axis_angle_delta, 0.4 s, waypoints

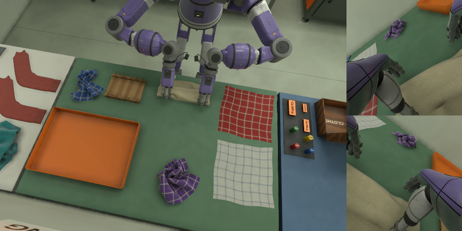R 470 -79 49, -1 3 -100, 100 0 -1, 89, tips 14 -5 125, 21 99 126, 4 99 125, -12 100 121. L 470 88 48, -1 -3 -100, -100 0 1, 89, tips 15 5 124, 21 -99 126, 4 -99 126, -13 -99 122. Base. Camera 992 16 971, -37 -5 -93, -18 98 2

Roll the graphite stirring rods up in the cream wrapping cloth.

right position: 0.0 0.0 -0.7; rotation: -0.44 -0.90 0.03 0.8; gripper: 8.9; thumb: 0.0 0.0 0.0; index: 0.0 0.0 0.0; middle: 0.0 0.0 0.0; ring: 0.0 -0.1 0.0
left position: 0.0 0.0 -0.6; rotation: -0.02 -1.00 -0.06 0.8; gripper: 8.9; thumb: 0.0 0.0 0.1; index: 0.0 0.0 0.0; middle: 0.0 0.0 0.0; ring: 0.0 0.0 0.0
base: 0.0 0.0 0.0
